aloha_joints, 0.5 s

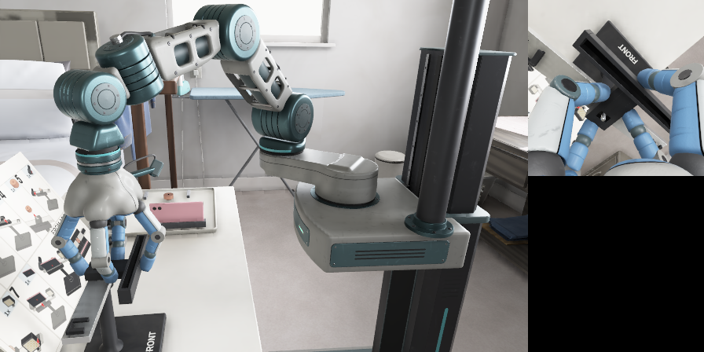R joints 34 -82 39 75 -2 66 -43, 508 261 184, -1 1 -100, -5 100 1, 28, tips 0 -23 157, 47 0 157, 0 24 157, -47 0 157. Torso joints 586. Base. Camera 324 803 533, -9 -93 -35, -100 9 2
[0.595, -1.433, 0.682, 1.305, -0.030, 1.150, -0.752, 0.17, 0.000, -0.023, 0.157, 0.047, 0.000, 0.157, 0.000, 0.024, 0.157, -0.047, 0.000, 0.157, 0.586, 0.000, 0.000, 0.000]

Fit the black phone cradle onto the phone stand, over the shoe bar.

[0.598, -1.436, 0.693, 1.313, -0.030, 1.131, -0.753, 0.09, 0.000, -0.022, 0.156, 0.044, 0.000, 0.156, 0.000, 0.022, 0.156, -0.045, 0.000, 0.157, 0.586, 0.000, 0.000, 0.000]
